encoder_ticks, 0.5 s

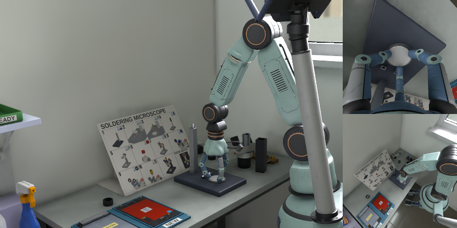R joints 15 8 135 6 27 -87, 293 -86 42, 0 0 -100, 40 92 0, 42, tips 0 -29 146, 25 15 146, -25 14 146. Torso joints 195. Base. Camera -146 1405 673, 37 -90 -24, -93 -37 -4
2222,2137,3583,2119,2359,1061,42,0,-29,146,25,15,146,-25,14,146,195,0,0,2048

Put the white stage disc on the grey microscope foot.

2222,2137,3583,2120,2360,1059,56,0,-37,147,32,18,147,-32,18,147,195,0,0,2048
